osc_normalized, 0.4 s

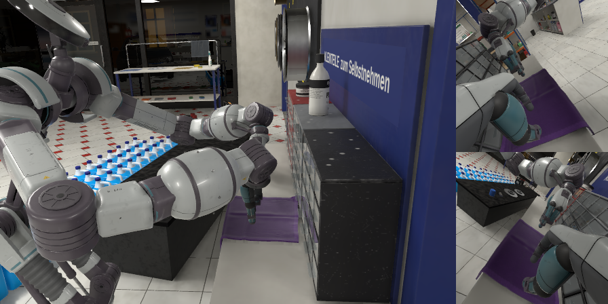R 718 -129 909, 0 8 -100, 4 100 8, 21, tips 21 29 153, 22 87 154, 9 54 93. L 718 107 911, 1 -7 -100, -3 100 -7, 20, tips 21 -30 153, 22 -87 154, 9 -55 93. Camera 764 -1116 1422, -11 95 -31, 99 10 -5

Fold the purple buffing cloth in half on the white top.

[-0.007, 0.004, -0.002, -0.014, -0.010, 0.028, 0.65, 0.000, 0.000, 0.000, 0.000, 0.000, 0.000, 0.000, 0.000, 0.000, -0.007, -0.004, -0.003, 0.016, -0.008, -0.032, 0.65, 0.000, 0.000, 0.000, 0.000, 0.000, 0.000, 0.000, 0.000, 0.000]
